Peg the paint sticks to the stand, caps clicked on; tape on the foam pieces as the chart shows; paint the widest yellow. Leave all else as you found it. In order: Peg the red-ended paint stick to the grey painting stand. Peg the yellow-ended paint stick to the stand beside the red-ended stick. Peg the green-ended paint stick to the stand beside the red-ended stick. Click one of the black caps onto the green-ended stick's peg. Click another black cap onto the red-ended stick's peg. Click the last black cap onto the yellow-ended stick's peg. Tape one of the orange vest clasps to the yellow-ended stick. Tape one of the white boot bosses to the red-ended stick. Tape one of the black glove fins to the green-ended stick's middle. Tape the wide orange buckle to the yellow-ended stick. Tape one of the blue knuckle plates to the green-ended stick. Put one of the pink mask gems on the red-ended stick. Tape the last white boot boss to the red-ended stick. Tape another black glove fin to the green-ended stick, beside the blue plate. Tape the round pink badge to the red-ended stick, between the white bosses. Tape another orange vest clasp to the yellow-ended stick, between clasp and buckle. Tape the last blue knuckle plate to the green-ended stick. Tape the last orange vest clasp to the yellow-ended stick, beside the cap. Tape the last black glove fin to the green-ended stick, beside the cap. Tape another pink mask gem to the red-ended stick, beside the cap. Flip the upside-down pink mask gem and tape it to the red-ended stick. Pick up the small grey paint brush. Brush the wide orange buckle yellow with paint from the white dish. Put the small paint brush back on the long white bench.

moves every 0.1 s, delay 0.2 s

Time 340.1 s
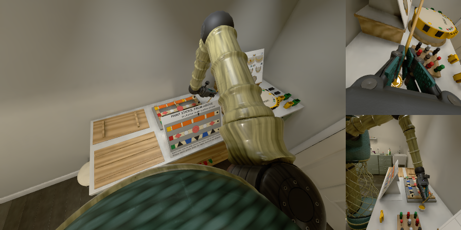C550 R585671454581548534538500408007e541537382 E473550

R438496502505500486500e442526496
R439496501506500486500e444529494
R440495500506500486500e447530492
R439496501506500486500e450532490
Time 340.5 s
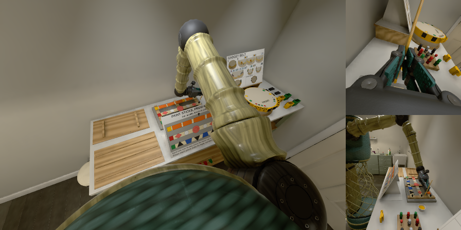C550 R557667455589527536538500407007e514546380 E473550

R437497501505500486500e453534488
R440497501505500487500e457536488
R446500500505500488500e462537487
R464508500504500491500e476535491
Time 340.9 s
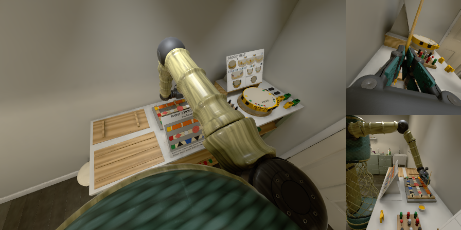C550 R532666455593506537537500407007e495559375 E473550

R484518500
R496517501
R500512500
R500505499
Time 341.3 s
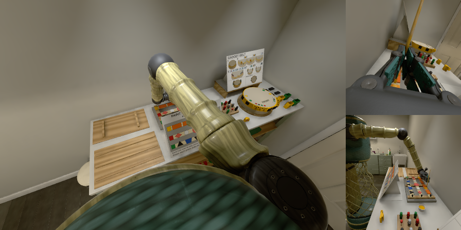C550 R522670456593498537537500407007e488569373 E473550

hold
hold
hold
hold
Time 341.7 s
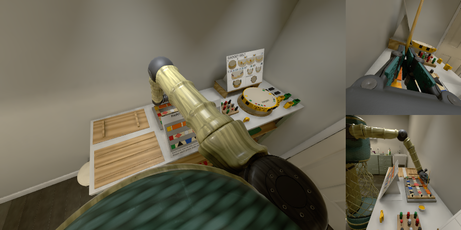C550 R521671456593497537537500407007e488572373 E473550

R500501498
R503501493
R505501487
R505501488499500500500
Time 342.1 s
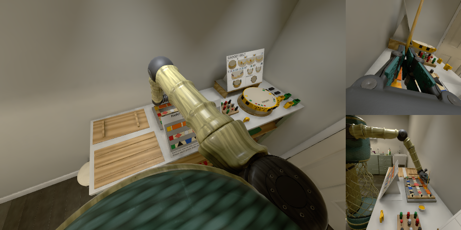C550 R522671455593497538538500407007e488571373 E473550

hold
R497501507
R493501517
R494501516e504511503
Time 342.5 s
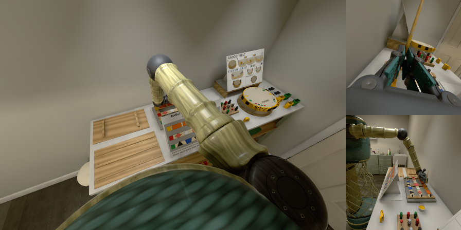C550 R522671453593497538538500407007e487570373 E473550

R497501509e504504502
R502501494
R507501482
R507501482
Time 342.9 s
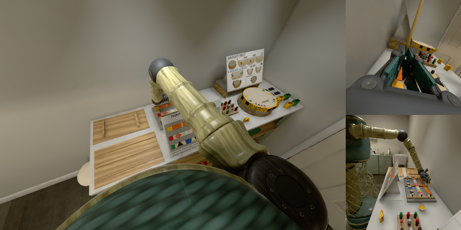C550 R521672457593497537537499407007e488574373 E473550

hold
R497501506
R493501517
R493501517e505511503
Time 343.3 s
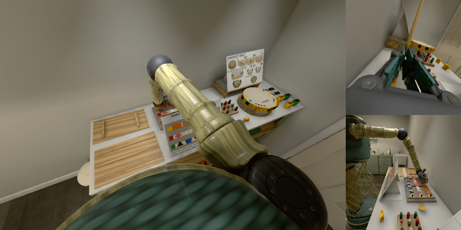C550 R522672453593497538538499407007e487571373 E473550

hold
R503501494
R507501483
R507501483
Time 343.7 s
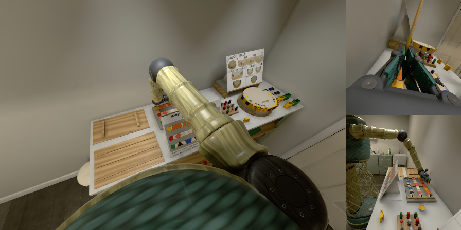C550 R521672456593497538538500407007e488573373 E473550

R503501490
R498501505
R493501517
R493501517
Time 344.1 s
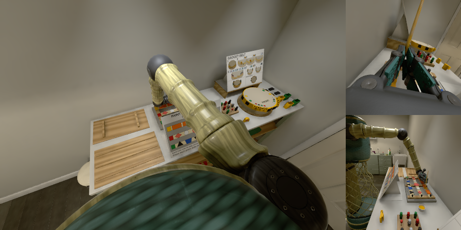C550 R522672453593497538538500407007e487571373 E473550

R496501509
R502501494
R506501483e501488500
R506501482
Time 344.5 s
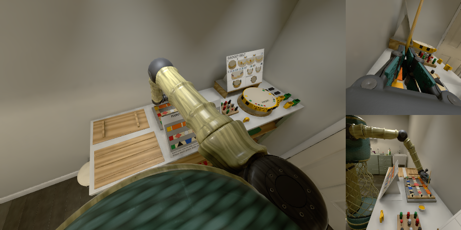C550 R521672456593497538538500407007e487573373 E473550

R504501490
R498501505
R493501517
R493501517
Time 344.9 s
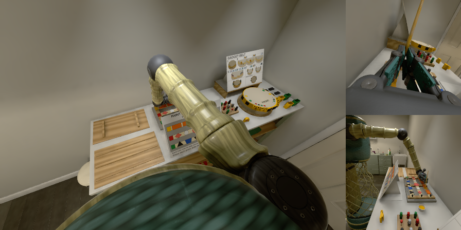C550 R522672453593497538538500407007e487571373 E473550

R496501509
R502501494
R506501482
R506501482
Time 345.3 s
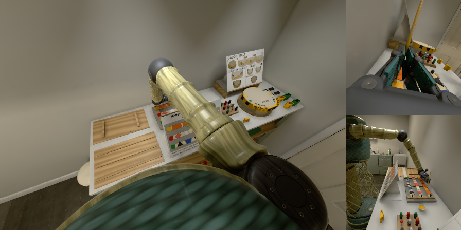C550 R521672456593497538538500407007e487573373 E473550

R503501490e501496501
R497501505e504505503
R493501517e504510502
R493501517e502511502
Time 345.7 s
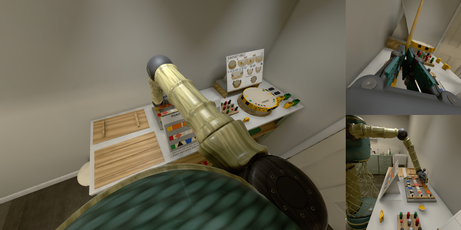C550 R522671453593497538538500407007e487571373 E473550

R496501510e501504501
R500501493e498495500
R503501480
R503501479
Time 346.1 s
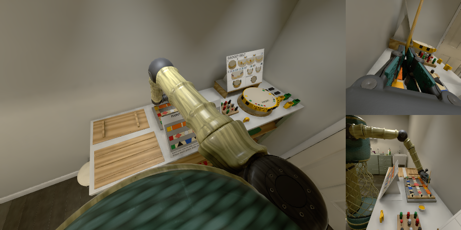C550 R520672457593497537537499407007e488574373 E473550

R501501488
R495501505
R490501518
R491501516
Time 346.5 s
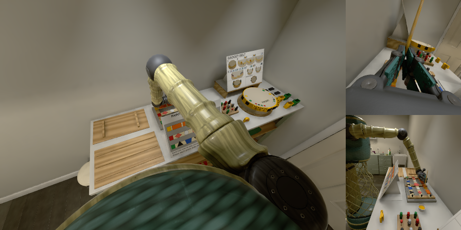C550 R520671452593497538538500407007e486571372 E473550

hold
hold
hold
R498501503
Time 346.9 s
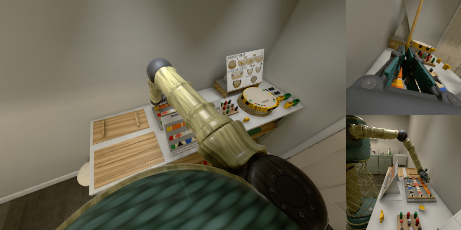C550 R518672456593497537537499407007e486573372 E473550

R497501503
R499501492
R503501479
R503501477e500487500
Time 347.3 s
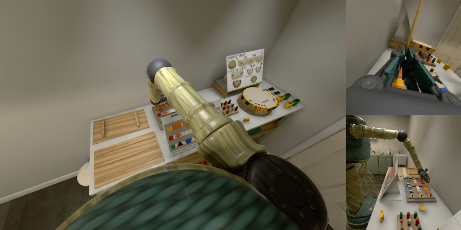C550 R518671455593497537538500407007e486573372 E473550

R501501487e501495501
R496501507e502504501
R491501520e503513502
R491501520
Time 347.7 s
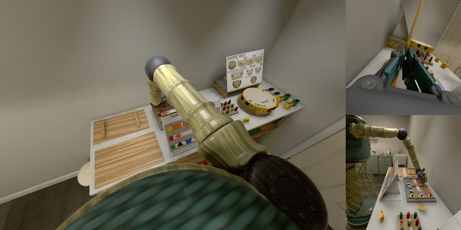C550 R518672451593497538538499407007e485571372 E473550

hold
R502501493
R507501480
R507501479
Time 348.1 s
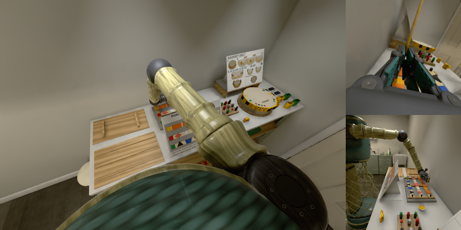C550 R516672455593497538538500407007e486573372 E473550

R504501488
R497501507
R492501520
R492501520e504513503
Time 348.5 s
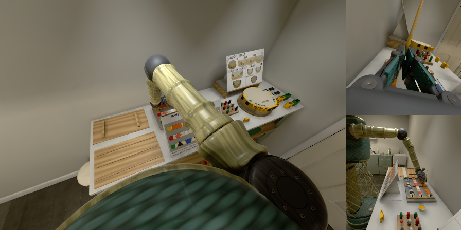C550 R518672450593497538538500407007e485570371 E473550

R496501511e503506503
R502501493e500494501
R507501480
R507501479
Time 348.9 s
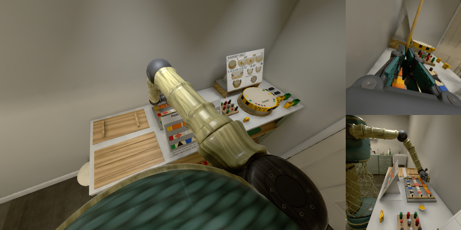C550 R516672455593497537537500407007e486573372 E473550

hold
R497501506
R492501520
R492501520
